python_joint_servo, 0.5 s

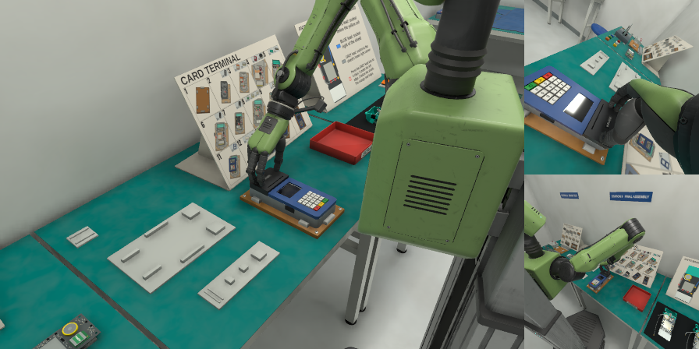R joints -38 133 132 8 76, 369 -197 885, 2 -2 -100, 30 95 -1, 52, tips 15 13 125, 23 80 125, 6 80 125, -10 40 66. Torso joints 606. Base. Camera 99 566 1443, 29 -77 -57, -94 -35 0
arm.servo_j([-0.661, 2.315, 2.296, 0.139, 1.332])
arm.gripper.move(0.052)
arm.move_thumb(0.015, 0.013, 0.125)
arm.move_index(0.023, 0.080, 0.125)
arm.move_middle(0.006, 0.080, 0.125)
arm.move_ring(-0.010, 0.040, 0.066)
torso.move(0.606)
base.move(0.000, 0.000, 0.000)

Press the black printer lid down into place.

arm.servo_j([-0.657, 2.323, 2.298, 0.138, 1.338])
arm.move_index(0.024, 0.080, 0.126)
arm.move_middle(0.006, 0.081, 0.125)
torso.move(0.651)
